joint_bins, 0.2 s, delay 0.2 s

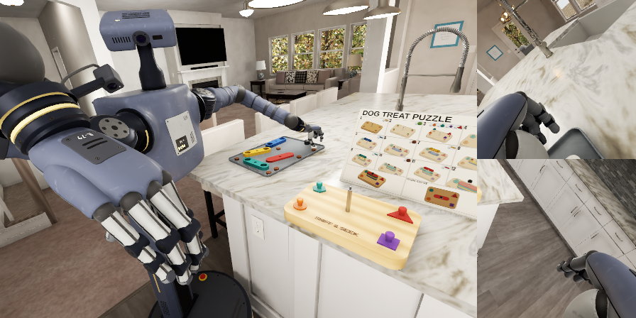R joints 45 124 -29 123 112 -58 14, 366 -439 1233, 0 0 -100, 100 0 0, 96, tips 15 -12 123, 21 106 124, 4 106 125, -13 107 122, -28 104 102. L joints 65 87 -93 91 18 -42 96, 503 658 952, 24 24 -94, -67 -66 -34, 23, tips 15 -21 125, 15 -73 125, 6 -44 74, -10 -40 66, -21 -39 60. Torso joints 759. Base. Camera 540 -584 1409, -35 85 -40, 94 34 -9

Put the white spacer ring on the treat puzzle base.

128 128 128 128 128 128 128 255 128 128 128 128 128 128 128 128 128 128 128 128 128 128 128 132 133 133 123 178 141 86 59 128 128 128 128 128 128 128 128 128 128 128 128 128 128 128 128 128 128 128
